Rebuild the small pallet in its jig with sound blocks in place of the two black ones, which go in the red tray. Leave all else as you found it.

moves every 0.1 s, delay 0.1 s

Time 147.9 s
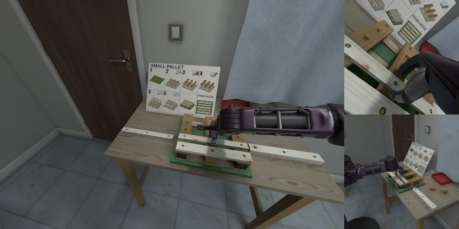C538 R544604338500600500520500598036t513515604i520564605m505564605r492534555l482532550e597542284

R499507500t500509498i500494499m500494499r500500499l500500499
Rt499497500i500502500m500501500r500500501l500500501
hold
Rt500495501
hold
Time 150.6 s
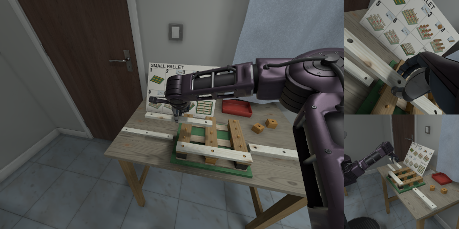C538 R503588354500600499520501598023t513522604i520558605m505558605r492534548l482534544e554527302

R446521520e444525513
R448525519e447534511
R450530518e450547509
R457538516e456557506
R466545513e461560501
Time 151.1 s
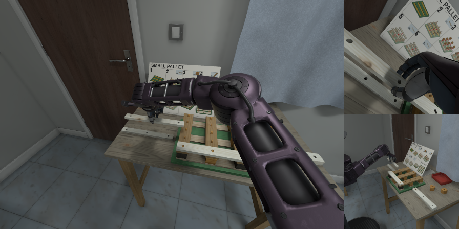C538 R476600364500600499520501598023t512522604i520558605m505558605r491535547l482535543e527546307

R481547507
R493543502
R500531500e499532499
R501518500e502525499
R502508500
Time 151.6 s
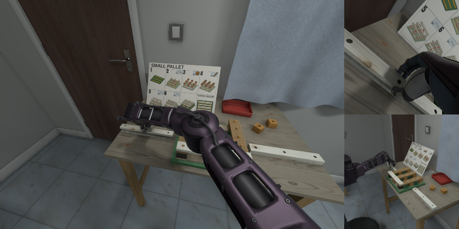C538 R469619367500600499520501598023t512522604i520558605m505558605r491535547l482535543e521565306

hold
R500501499
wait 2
R500500499t501510498i499495499m500495499
Rt501500500i500499500m500499500
Rt500498500i500502500m500502500
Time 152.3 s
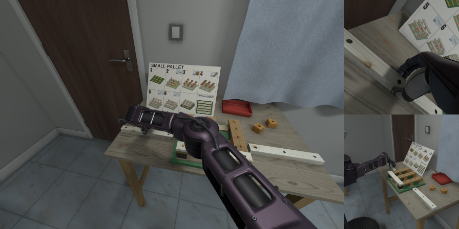C538 R470621367500600500520500598024t512521604i519558605m505558605r491535547l482535543e521565306

Rt500496500i500504500m500504500
Rt500489500i500511500m500511500r500500501l500500501
R500497499i500509500m500509500r501498503l500500503
R501486499t500493500r500499505l500499503
R504474497i500501500l501498505
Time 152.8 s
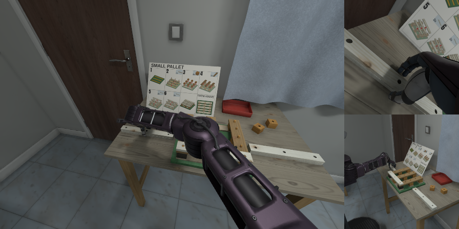C538 R470619367500600500520500598045t512510604i520569605m505569605r492534550l481535545e522564306

R515465490r500500502l500499503
R528463483r500500502
R538467478m501500500l500500501e550464506
R543474475r500500502e550454500
R547481472r500500502e549451494
